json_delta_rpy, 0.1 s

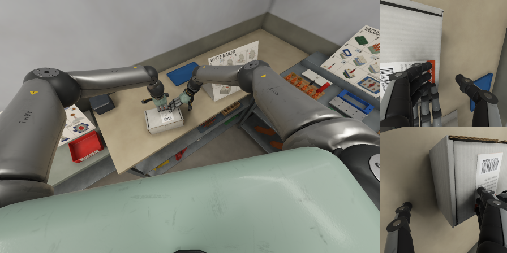R 636 -41 60, -4 45 -89, -8 89 45, 126, tips 0 -75 145, 23 73 147, 0 74 147, -23 75 146. L 658 74 120, 38 5 -92, 92 12 38, 48, tips 0 33 145, 23 -32 147, 0 -32 146, -23 -32 147. Base. Head -11 62. Camera 119 -12 770, 46 -9 -88, -18 -98 0

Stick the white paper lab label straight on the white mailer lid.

{"right": {"grip": 0.93}, "left": {"position": {"x": -6.8, "y": -1.5, "z": -3.9}}}
